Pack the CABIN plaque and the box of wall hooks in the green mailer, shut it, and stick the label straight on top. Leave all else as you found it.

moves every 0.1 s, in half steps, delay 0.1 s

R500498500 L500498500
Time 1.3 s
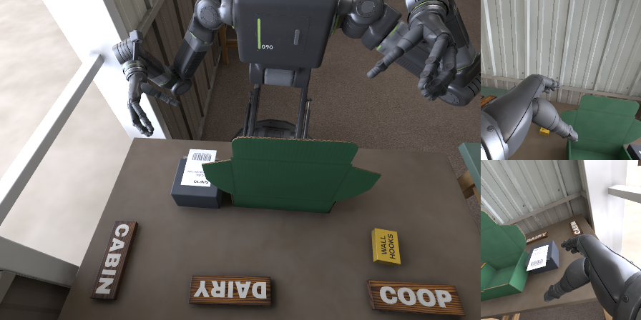C556 R440631375575551458455493411096t515488623i521606624m504606625r487607622l472604602e426671463 L568583348436555447466542584096t515512623i521394624m504394625r487393622l472396602e644625393

R506498492t500505501i500495501m500495500r500495500l500497502
R516496477
R525494452502504501500i500495501m500495500r500495500l500497502
R531492428504508502500t500505500i500495500m500495500r500495500l500496502
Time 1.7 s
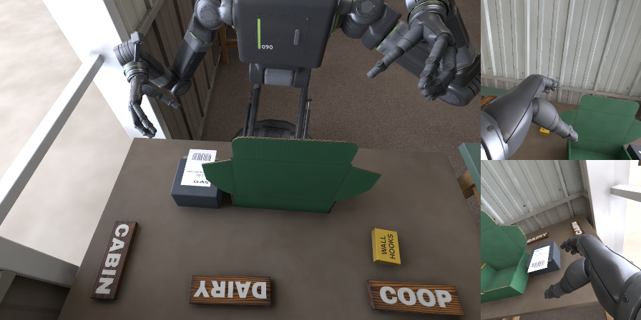C556 R444630368574552458454494412093t515493624i521600625m504601625r488601622l472601604e425670459 L568582348436555447466542584096t515512623i521394624m504394625r487393622l472396602e644625393

R527492408507512504500m500495500r500495500
R516496400509518505500t500508501i500497500m500499500l500497502e494476411
R499502398512524508500t500519501i500491501m500495500e501474411
R486506401515530510500t500500501i500501500m500499500
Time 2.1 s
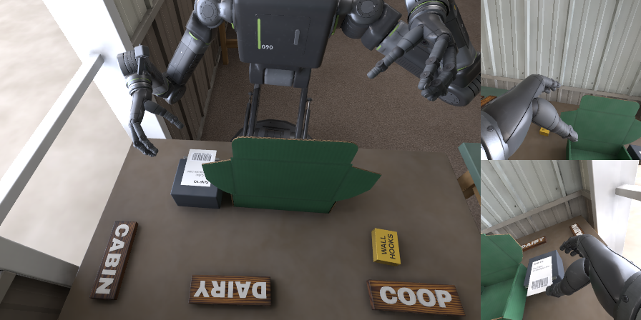C556 R446630350568557454445498417079t515502625i521595626m504598625r488597622l472597606e423665442 L568583348436555447466542584096t515512623i521394624m504394625r487393622l472396602e644625393

R474510403519536512500t500495500i500502500
R466516408521542511500t500490499
R462518413522544514500
R461520419522544514500
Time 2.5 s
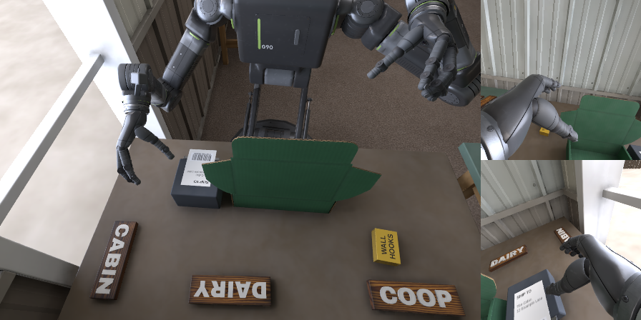C556 R439634330549570447424504435084t515498625i521597626m504596625r488597622l472596607e425658425 L568583348436555447466542584096t515512623i521394624m504394625r487393622l472396602e644625393

R460522425524546515500 L500498504
R460524430525546513500
R462524435524544515500
R461526440524544515500
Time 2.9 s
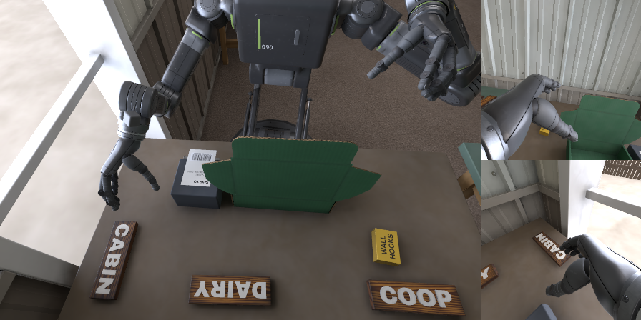C556 R428640313522584450406504465084t515497625i521597626m504597625r488597622l472596607e430648410 L568583348436555447466542584096t515512623i521394624m504394625r487393622l472396602e644625393

R464526443522544514500
R467526447522544514500
R472524454520538513500
R476520463518532509500
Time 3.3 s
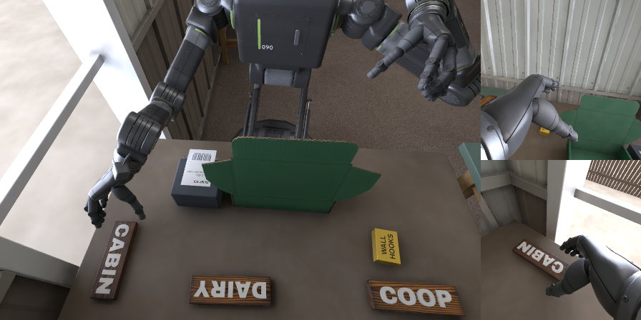C556 R421646303501592460400498493084t515497625i521597626m504597625r488597622l472596607e439637397 L568583348436555447466542584096t515512623i521394624m504394625r487393622l472396602e644625394

R482514475512524506500
R486508484509518505500
R492504494
R496502498501504503500
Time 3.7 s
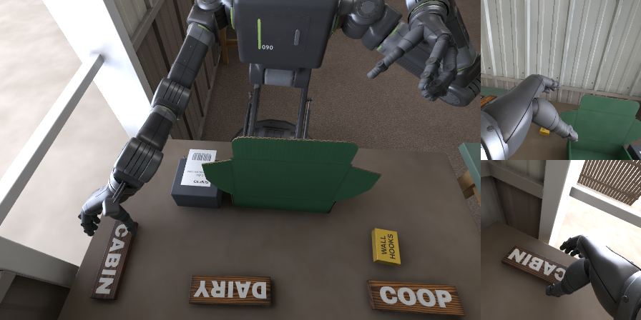C556 R418648299495594466400496504084t515497625i521597626m504597625r488597622l472596607e444629391 L568583348436555447466542584096t515512623i521394624m504394625r487393622l472396602e644625394

hold
hold
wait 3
R500496504
hold
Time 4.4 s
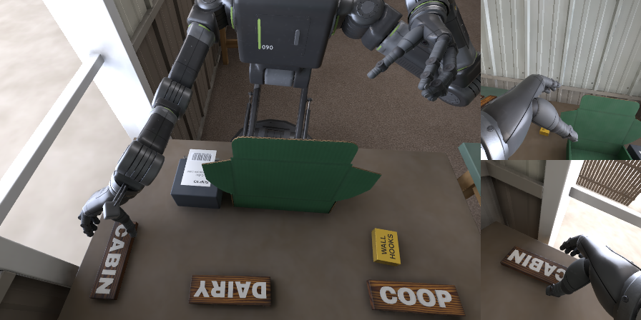C556 R418648300494594466400495504084t515497625i521597626m504597625r488597622l472596607e445629391 L568583348436555447466542584096t515512623i521394624m504394625r487393622l472396602e644625394

hold
R498498504
hold
R497500501
R498506495
R498514486
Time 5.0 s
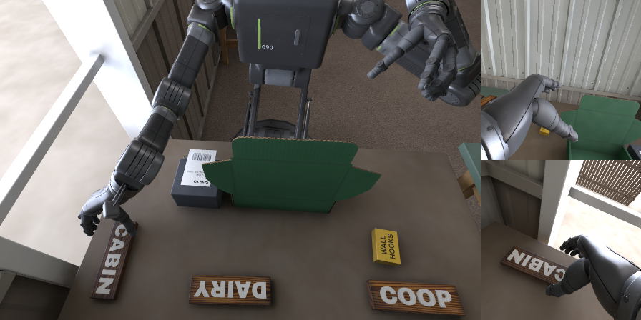C556 R418649299494594466400495504084t515497625i521597626m504597625r488597622l472596607e445629391 L568583348436555447466542584096t515512623i521394624m504394625r487393622l472396602e644625394

R499524475499500497500
R500530470
R499532472
R500532478
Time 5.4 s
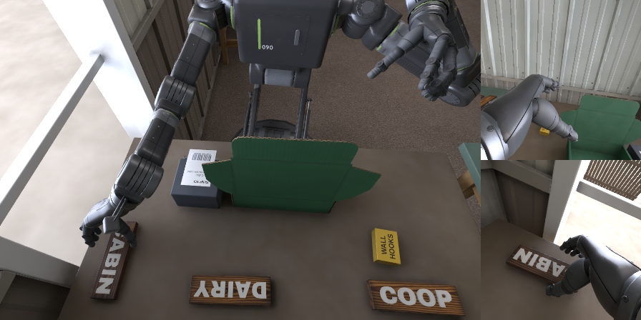C556 R418656293495594466400496504084t515497625i521597626m504597625r488597622l472596607e450624387 L568583348436555447466542584096t515512623i521394624m504394625r487393622l472396602e644625394

R499528488
R498524495
R496518498
R498510499
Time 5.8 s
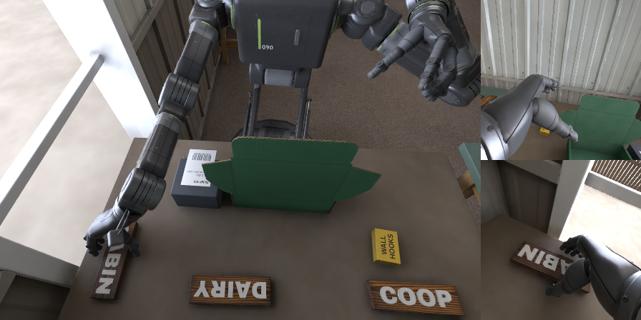C556 R418661291495594466400496504084t515497625i521597626m504597625r488597622l472596607e453621386 L568583348436555447466542584096t515512623i521394624m504394625r487393622l472396602e644625394

hold
hold
R499504502
hold
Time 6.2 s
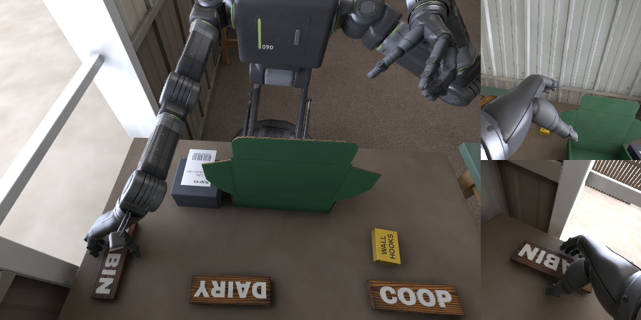C556 R418661291494594466400495504084t515497625i521597626m504597625r488598621l472596607e453621385 L568583348436555447466542584096t515512623i521394624m504394625r487393622l472396602e644625394

hold
Rt500503500i500498500m500497500r500496500l500497501
Rt500508500i500492500m500491500r500490500l500491503
Rt500511500i500489500m500488500r500487500l500488502
Rt500511500i500490500m500488500r500486501l500488500
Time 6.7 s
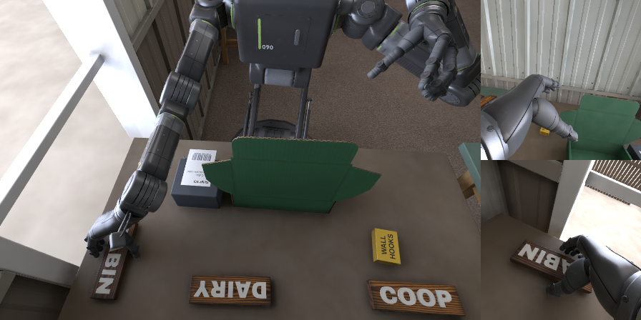C556 R418661291494594466400495504074t515502625i521592626m504591625r488595621l473588610e453620385 L568583348436555447466542584096t515512623i521394624m504394625r487393622l472396602e644625393

Rt500511500i500490500m500488500r499486501l500493499
Rt500510500i500489500m500495500r499487501l500499499
Rt500498500i500496500m500495500l500499500
Rt500500499i500501500m500499500r499494500
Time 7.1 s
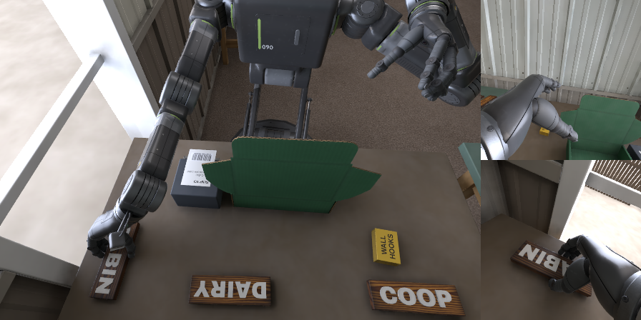C556 R418660291494594466400495504055t515511625i521581626m504581626r488584622l473580609e453620385 L568583348436555447466542584096t515512623i521394624m504394625r487393622l472396602e644625394

Rt501514498i500495499m500495499r500494500
Rt502530495i500487498m500494498r500495500l500498500
Rt502536493i499483497m500491498l500498500
Rt502533493m500490498
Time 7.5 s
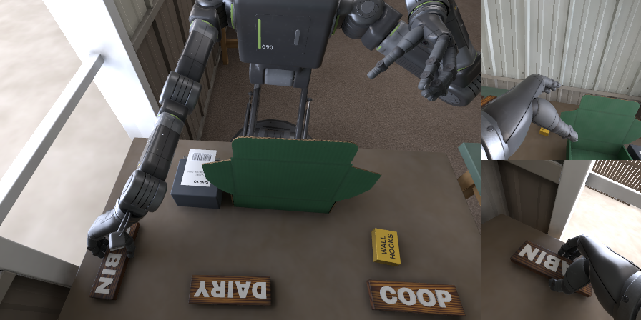C556 R418660291494594466400495504053t516513624i521581625m504580625r488582622l473579609e453620385 L568583348436555447466542584096t515512623i521394624m504394625r487393622l472396602e644625394

Rt502535491i500479496m500486497r499491500l500497500
hold
Rr499492500
R503504504t501535491m501487497r500497499l501497500
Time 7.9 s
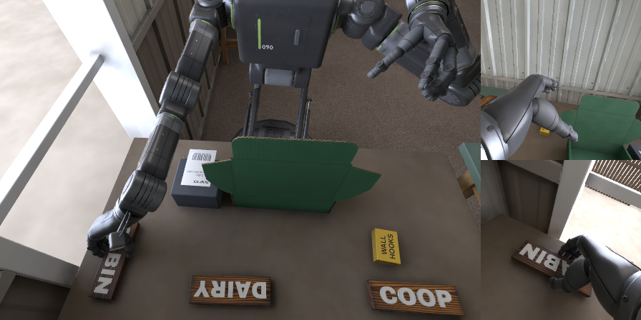C556 R418660291494594466400495504052t516513624i521580625m503579625r488580622l472578609e453620385 L568583348436555447466542584096t515512623i521394624m504394625r487393622l472396602e644625394

R501494507t500534491
R501482512t500532493i499481497m501488498
R502458522498494499500t500530493i499483497r500499500
R507440531498486499500t499529494i499484498m500489498l500498500
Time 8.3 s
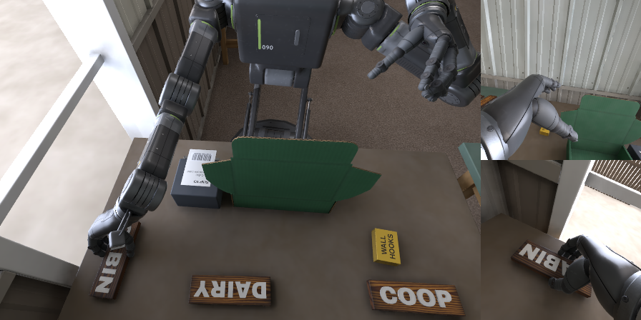C556 R418658292495594466400496504052t516513625i521580625m504579625r488579621l473577609e450624387 L568583348436555447466542584096t515512623i521394624m504394625r487393622l472396602e644625394

R509432543500476500500t499527495i500485498m500490498
R514432548500468500500t499525495e444536534
R517438549500462500500i500486498m501491498e443532536
R517442549500460500500t499524496
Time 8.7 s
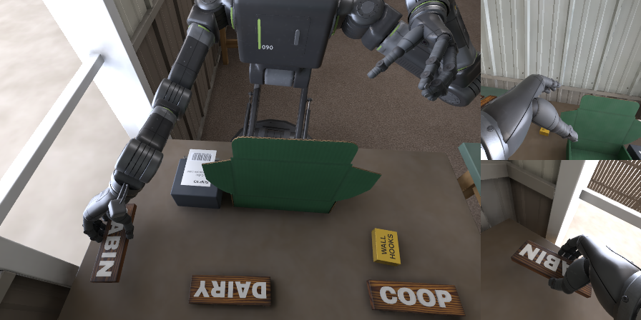C556 R421645300501594465401495486052t516512624i521580625m503579626r488579621l472577609e439633395 L568583348436555447466542584096t515512623i521394624m504394625r487393622l472396602e644625394

R517448549500460500500t499527495i500485498m501490498
R518454548500462500500t499531493i500483497m501489497
R518462548501462498500t500533492i500483497
R518468548501462498500
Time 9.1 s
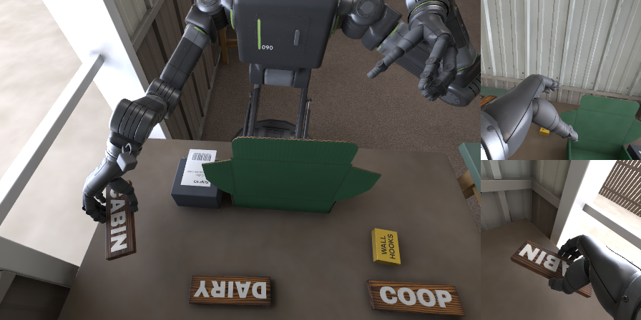C556 R426635309510594466409495459052t515512624i521580625m504579625r488579621l473577609e431637401 L568583348436555447466542584096t515512623i521394624m504394625r487393622l472396602e644625393

R518474548500460500500t500534492i500483497l500497500 L499498502
R518480548500462500500t500533492
R518488548500462500500
R518494543500466500500t500532493m500489498
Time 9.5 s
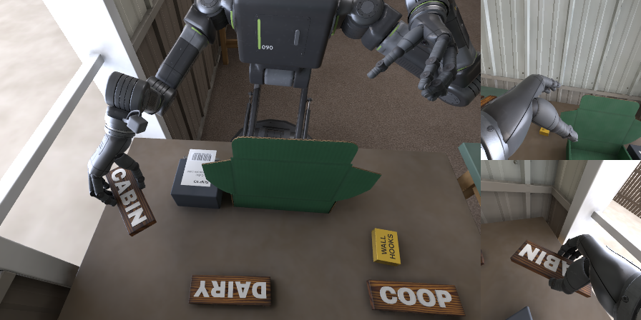C556 R430631319519594470423495436052t515512624i521580625m504579625r488579621l472577609e426641407 L568583348436555447466542584096t515512623i521394624m504394625r487393622l472396602e644625393

R512496533500474500500t500531494i499484498
R509498522501482498500
R505498512501490498500t499529494i499485498m500490498
Rt499528495
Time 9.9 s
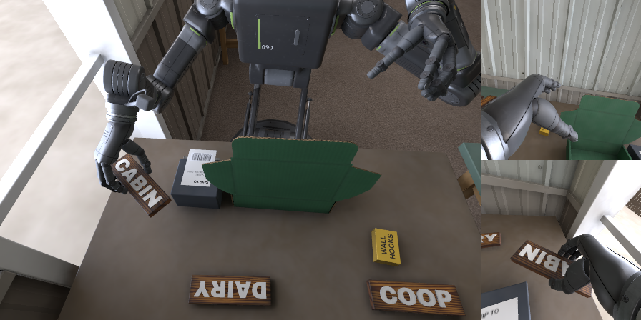C556 R433631325524594474436495423052t515512624i521580625m504579625r488579621l472577609e423643411 L568583348436555447466542584096t515512623i521394624m504394625r487393622l472396602e644625393

Rt499527495i500486498m500491498
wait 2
Rt500531494i500485498m501490498l501497500
B496503500
Rt500532493i500484497 B486509502
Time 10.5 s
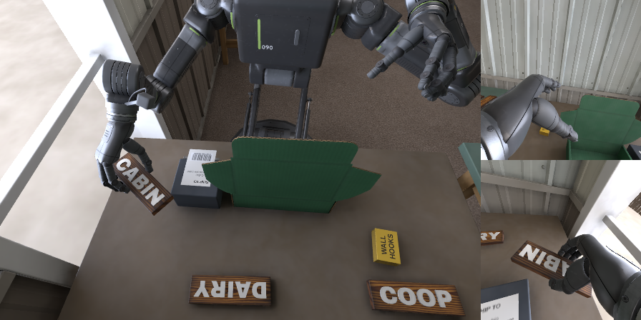C556 R433631325524594475436496423052t515512624i521580625m504579625r488579621l473577609e424642411 L568583348436555447466542584096t515512623i521394624m504394625r487393622l472396602e644625394

B473517503
B461524505
B453530505
B452531506
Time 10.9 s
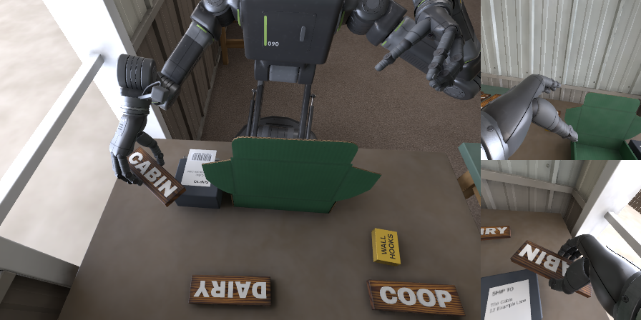C556 R444631335525594475437496422052t515512624i521579625m504579625r488579621l473577609e436643423 L579582359436555446465542584096t515512623i521394624m504394625r487393622l472396602e657625408

Rt500531494 B455529505
R496502495500500500500 B463524504
R493502496 B474516503
B488508502
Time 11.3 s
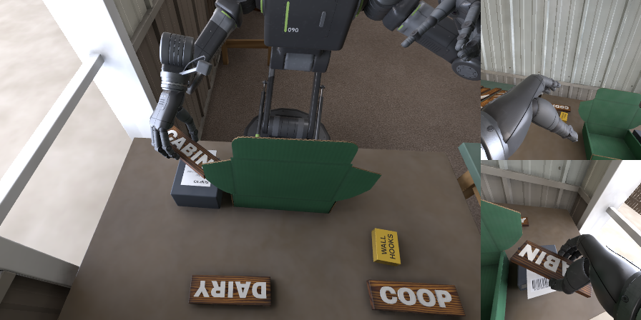C556 R462630351524594475438495422052t515512624i521579625m504579625r488579621l473577609e450643435 L597582377437555445464542583096t515512623i521394624m504394625r487393622l472396602e671625423

hold
Rt500530494i500485498l500498500
hold
hold
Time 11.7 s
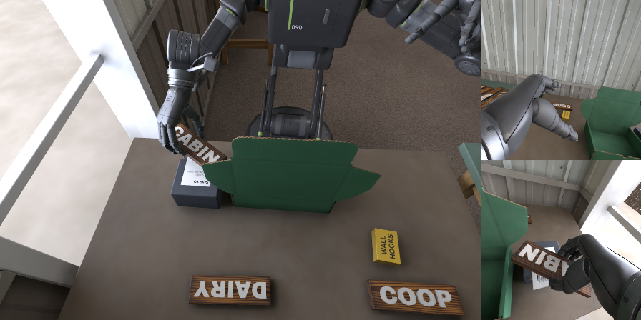C556 R462631350525594475438496421052t515512624i521579625m504579625r488579621l473577609e450643436 L596583376437555445464542583096t515512623i521394624m504394625r487393622l472396602e671625424

hold
hold
hold
hold
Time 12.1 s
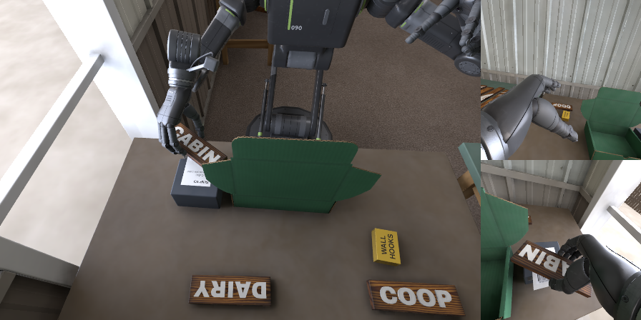C556 R462631351525594475438495421052t515512624i521579625m504579625r488579621l473577609e450643436 L597583377437555445464542583096t515512623i521394624m504394625r487393622l472396602e671625424

hold
hold
R518496500500494500500 L496506487502502496500t500499500i500501500m500501500r500501500
R541496494500488500500 L492516464505506494500
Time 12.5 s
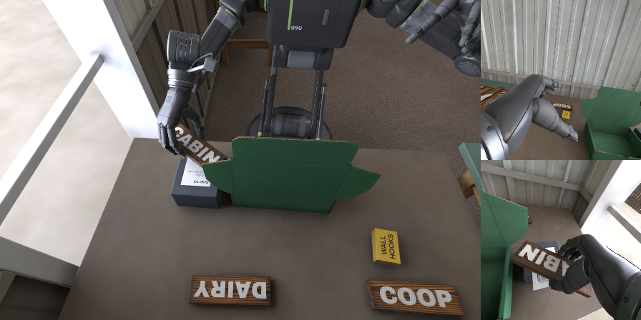C556 R463631350525594475438495421052t515512624i521579625m504579625r488579621l473577609e451643436 L597583376437555445464542583096t515512623i521394624m504394625r487393622l472396602e671626424

R572498488500478500500 L487530435511510488500
R594502483500472500500 L483540415513514484500
R608502482500468500500 L481548407514516482500
R613504482499466502500 L479554406514516482500
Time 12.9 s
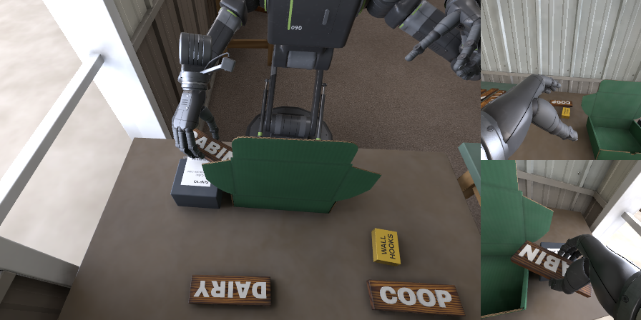C556 R479631347528594480452496412052t515512624i521579625m504579625r488579621l473577609e458643430 L594590362439565455475538589096t515511623i521395624m504395625r487394622l472396602e667628420

R610506483497468501500 L478558408512514481500
R608510484498468499500 L477560409512514481500
R608514484500468500500 L479562410514514482500
R600514484500470500500 L478566412513514484500
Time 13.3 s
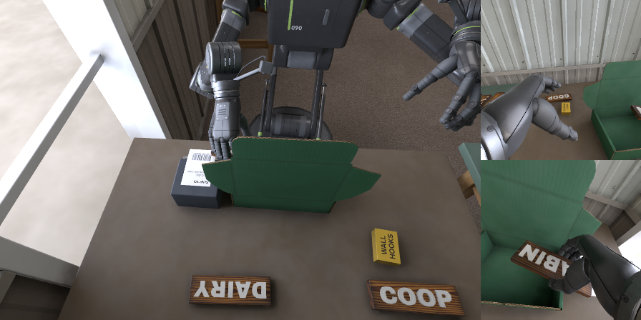C556 R502634343532594487475495403052t515512624i521579625m504579625r488579621l473577609e468643424 L590604343444577469490531595096t515511623i521395624m504395625r487394622l472396602e659630413

R583512487498474499500 L479570415511514483500
R563510492498480499500e515490488 L478572416511514483500l500501500
R536504496e497486492 L480572417511512483500
R512500499501496498500e490488497 L479574419510512485500
